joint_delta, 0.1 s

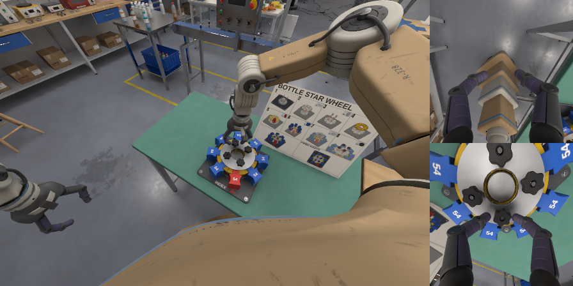R joints 101 22 -122 94 -61 8 85, 407 -217 115, 0 0 -100, 24 97 0, 38, tips 0 -27 146, 0 27 146. L joints 107 58 -118 130 -74 -2 -55, 289 347 152, 0 0 -100, 83 -56 0, 47, tips 0 32 146, 0 -32 146. Torso joints 582. Base. Head -17 54. Camera 87 -21 621, 55 -17 -82, -30 -95 0

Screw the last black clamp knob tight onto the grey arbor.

R518489467505529513252501t500500500i500500500 L500500500500500500500501t500500500 B500500500 E501500
